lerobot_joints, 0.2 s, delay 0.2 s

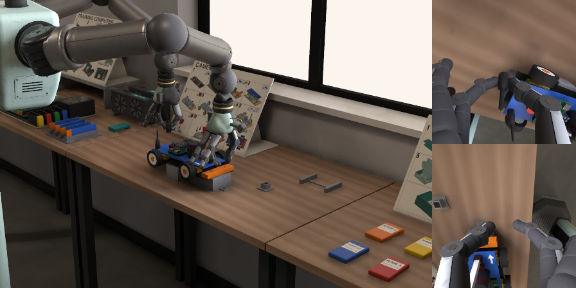R joints 111 52 -127 98 -69 10 -61, 531 -355 927, 0 0 -100, -97 -26 0, 25, tips 0 -22 144, 23 102 129, 0 21 147, -23 101 131. L joints 107 14 -127 92 -58 13 -70, 557 88 901, 3 2 -100, 54 -84 0, 9, tips 0 13 144, 23 -79 145, 0 -14 145, -23 -83 144. Torso joints 753. Base. Camera -363 -1998 1623, 44 83 -33, 88 -47 0
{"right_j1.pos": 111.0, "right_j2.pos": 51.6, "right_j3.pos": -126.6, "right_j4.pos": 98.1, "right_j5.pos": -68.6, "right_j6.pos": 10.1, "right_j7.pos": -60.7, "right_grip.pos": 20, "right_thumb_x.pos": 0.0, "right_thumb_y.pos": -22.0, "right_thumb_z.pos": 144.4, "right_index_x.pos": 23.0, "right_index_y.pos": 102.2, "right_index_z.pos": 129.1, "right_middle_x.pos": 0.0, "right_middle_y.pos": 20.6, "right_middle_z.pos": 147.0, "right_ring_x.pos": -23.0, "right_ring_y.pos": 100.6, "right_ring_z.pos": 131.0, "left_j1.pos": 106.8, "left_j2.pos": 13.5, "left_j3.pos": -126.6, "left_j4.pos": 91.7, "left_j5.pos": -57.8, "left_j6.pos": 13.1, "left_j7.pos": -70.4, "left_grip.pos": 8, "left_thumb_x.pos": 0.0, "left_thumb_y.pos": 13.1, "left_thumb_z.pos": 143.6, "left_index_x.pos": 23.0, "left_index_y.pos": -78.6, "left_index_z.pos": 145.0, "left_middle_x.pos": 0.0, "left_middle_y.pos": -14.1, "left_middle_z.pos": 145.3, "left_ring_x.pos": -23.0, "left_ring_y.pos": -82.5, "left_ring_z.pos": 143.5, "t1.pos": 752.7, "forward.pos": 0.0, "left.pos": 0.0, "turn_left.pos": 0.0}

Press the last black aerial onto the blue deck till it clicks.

{"right_j1.pos": 111.1, "right_j2.pos": 51.5, "right_j3.pos": -126.6, "right_j4.pos": 98.1, "right_j5.pos": -68.6, "right_j6.pos": 10.1, "right_j7.pos": -60.7, "right_grip.pos": 20, "right_thumb_x.pos": 0.0, "right_thumb_y.pos": -21.7, "right_thumb_z.pos": 144.7, "right_index_x.pos": 23.0, "right_index_y.pos": 102.7, "right_index_z.pos": 129.2, "right_middle_x.pos": 0.0, "right_middle_y.pos": 20.5, "right_middle_z.pos": 147.1, "right_ring_x.pos": -23.0, "right_ring_y.pos": 103.0, "right_ring_z.pos": 128.7, "left_j1.pos": 108.2, "left_j2.pos": 10.7, "left_j3.pos": -127.1, "left_j4.pos": 91.6, "left_j5.pos": -57.0, "left_j6.pos": 14.7, "left_j7.pos": -94.9, "left_grip.pos": 0, "left_thumb_x.pos": 0.0, "left_thumb_y.pos": -16.3, "left_thumb_z.pos": 125.8, "left_index_x.pos": 23.0, "left_index_y.pos": -78.3, "left_index_z.pos": 145.2, "left_middle_x.pos": 0.0, "left_middle_y.pos": 29.0, "left_middle_z.pos": 115.2, "left_ring_x.pos": -23.0, "left_ring_y.pos": -82.9, "left_ring_z.pos": 143.3, "t1.pos": 753.0, "forward.pos": -0.1, "left.pos": 0.0, "turn_left.pos": 0.0}
